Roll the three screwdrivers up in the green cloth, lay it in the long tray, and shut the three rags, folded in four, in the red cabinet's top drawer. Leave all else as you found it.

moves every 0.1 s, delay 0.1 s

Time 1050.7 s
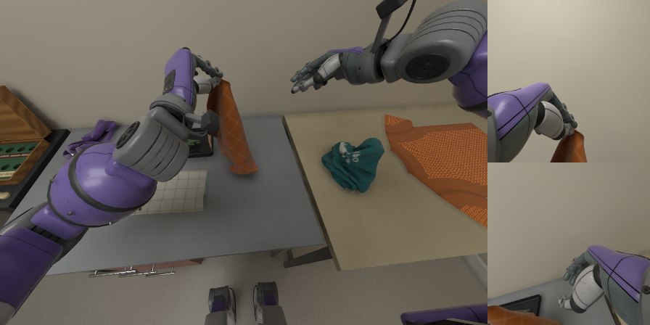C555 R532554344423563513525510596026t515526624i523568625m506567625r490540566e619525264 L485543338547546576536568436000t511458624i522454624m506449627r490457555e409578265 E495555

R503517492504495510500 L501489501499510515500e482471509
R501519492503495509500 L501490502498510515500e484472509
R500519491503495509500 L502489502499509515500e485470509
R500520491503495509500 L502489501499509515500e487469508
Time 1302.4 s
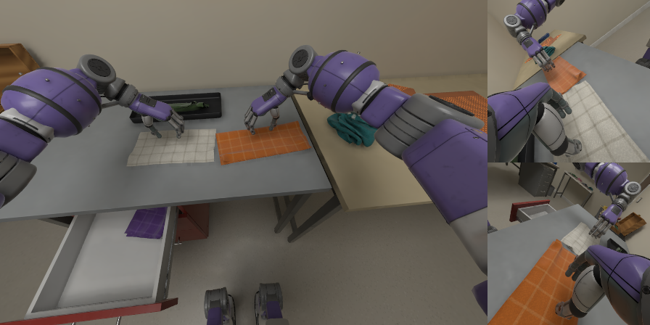C555 R516599355500600500402500480050t515514625i521579626m504579625r487580622e574547300 L436598349500600500400500493050t515485624i521420625m504420625r487420622e403549278 E495555

R500500499
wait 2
R500500500
hold
L500501500
R501505500 L500505501
R502510500 L500511502
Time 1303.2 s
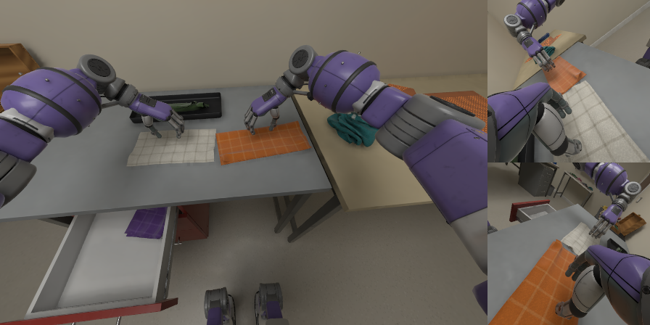C555 R516598355500600500402500480050t515514625i521579626m504579625r487580622e574547300 L436599349500600500400500493050t515485624i521420625m504420625r487420622e403549278 E495555

R502515500e499503499 L500515503
R502516500 L500516503
R501515500 L500515502
R500514499 L499514501
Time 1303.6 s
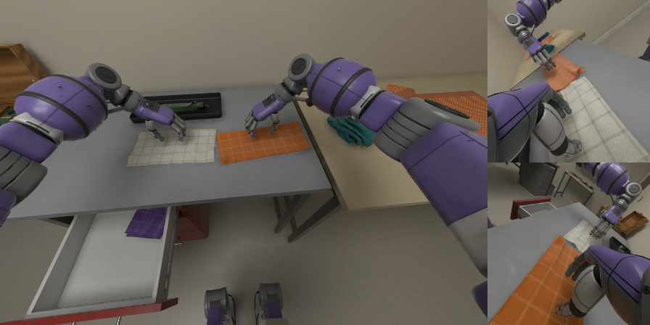C555 R517604355500600500402500480050t515514625i521579626m504579625r487580622e574549299 L436604350501600500400501493050t515485624i521420625m504420625r487420622e406551280 E495555

R500512499 L500512501
R500511500 L500511500
R500508501 L500508500
R500505500 L500505500
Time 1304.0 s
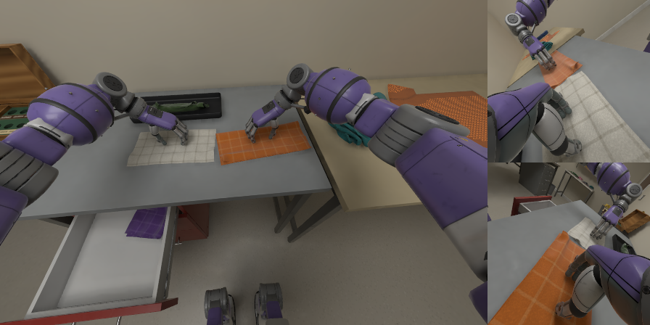C555 R517610355500600500402500480050t515514625i521579626m504579625r487580622e572552299 L436610350500600500400501493050t515485624i521420625m504420625r487420622e407553280 E495555

hold
hold
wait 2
Rt500506500i500495500m500495501r500495500 Lt500495500i500505500m500505500r500505500
hold
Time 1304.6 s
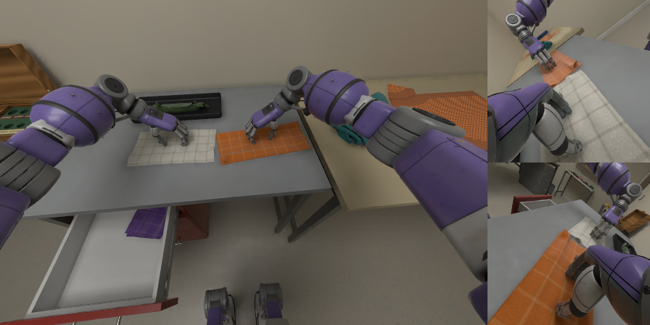C555 R517610355500600500402500480050t515514625i521579626m504579625r487580622e572552299 L436611350501600501400501493050t515486624i521421625m504421625r487421622e408553280 E495555

Ri500494500m500495500r500495500 Lt500495500i500505500m500505500r500505500
Rt500505500i500494500m500494500r500494500 Lt500496500i500505500m500505500r500505500
Rt500505500i500494500m500494500r500494500 Lt500496500i500505500m500505500r500505500
Ri500493500m500495500r500494500 Lt500496500i500505500m500505500r500505500
